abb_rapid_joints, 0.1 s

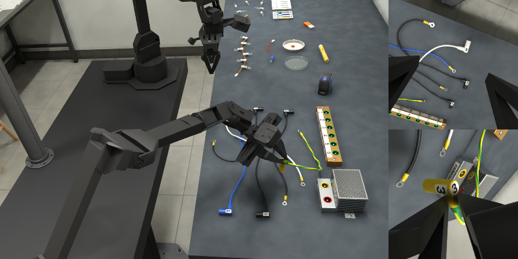R joints 52 43 63 -46 57 121, 531 -65 110, 70 -9 -71, 56 68 47, 10. L joints 43 3 90 2 84 48, 333 202 238, 1 -6 -100, -9 99 -6, 66. Camera 454 -770 817, -16 75 -64, 99 12 -10
T_ROB_R: MoveAbsJ [52.2,42.8,63.5,-46.0,57.0,121.3], vmax, fine, tool0;
T_ROB_R: g_MoveTo 10.1;
T_ROB_L: MoveAbsJ [43.5,2.6,90.4,1.9,84.3,48.4], vmax, fine, tool0;
T_ROB_L: g_MoveTo 66.0;

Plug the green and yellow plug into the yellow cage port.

T_ROB_R: MoveAbsJ [49.3,43.1,63.3,-47.9,51.7,136.6], vmax, fine, tool0;
T_ROB_R: g_MoveTo 0.1;
